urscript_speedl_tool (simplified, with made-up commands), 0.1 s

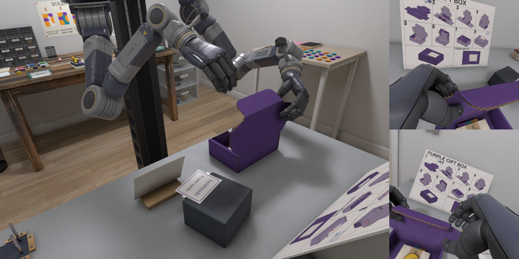R 72 222 623, 43 90 -1, 53 -26 -81, 30, tips 15 23 125, 21 68 125, 4 69 125, -12 68 122, -27 70 110. L 234 327 653, -63 64 -43, -58 -2 81, 12, tips 15 -32 124, 21 -59 125, 3 -59 124, -12 -60 122, -27 -57 108. Base. Camera 473, -2 50 87, 100 5 0

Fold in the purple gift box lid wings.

right: speedl(in_tool([-0.127, 0.062, 0.036, 0.35, 0.63, 0.18]), a=5)
right: rq_move(195)
right: set_thumb([0.000, 0.012, 0.000])
right: set_index([0.000, 0.000, 0.000])
right: set_middle([0.000, 0.000, 0.000])
right: set_ring([0.000, 0.000, 0.000])
right: set_little([0.000, 0.000, 0.000])
left: speedl(in_tool([0.000, 0.000, 0.000, 0.00, 0.00, 0.00]), a=5)
left: rq_move(214)
left: set_thumb([0.000, 0.000, 0.000])
left: set_index([0.000, 0.000, 0.000])
left: set_middle([0.004, -0.011, 0.002])
left: set_ring([0.000, 0.000, 0.000])
left: set_little([0.013, -0.023, 0.002])
set_base([0.000, 0.000, 0.00])
